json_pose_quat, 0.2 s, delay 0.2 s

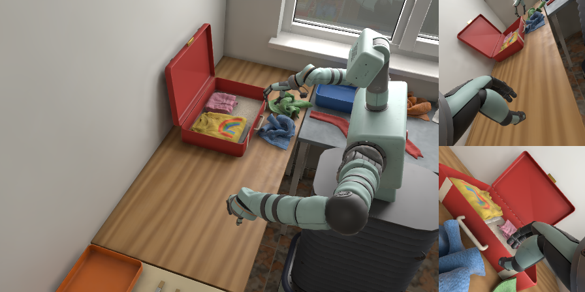R 463 -335 104, 27 4 -96, 95 15 27, 30, tips 12 18 104, 18 60 105, 3 60 105. L 407 350 133, 0 0 -100, -61 79 0, 31, tips 13 -17 105, 18 -61 105, 3 -61 105. Base. Camera 222 1170 1171, 22 -71 -67, -94 -33 4
{"right": {"position": [0.463, -0.335, 0.104], "rotation": [0.089, 0.644, 0.753, 0.102], "gripper": 0.030, "thumb": [0.012, 0.018, 0.104], "index": [0.018, 0.060, 0.105], "middle": [0.003, 0.060, 0.105]}, "left": {"position": [0.407, 0.350, 0.133], "rotation": [0.000, 0.325, -0.946, 0.002], "gripper": 0.031, "thumb": [0.013, -0.017, 0.105], "index": [0.018, -0.061, 0.105], "middle": [0.003, -0.061, 0.105]}, "base": [0.000, 0.000, 0.000]}

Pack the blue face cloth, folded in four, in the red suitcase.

{"right": {"position": [0.448, -0.339, 0.078], "rotation": [0.121, 0.696, 0.697, 0.124], "thumb": [0.013, 0.019, 0.104]}, "left": {"position": [0.407, 0.351, 0.134], "thumb": [0.013, -0.018, 0.105]}}
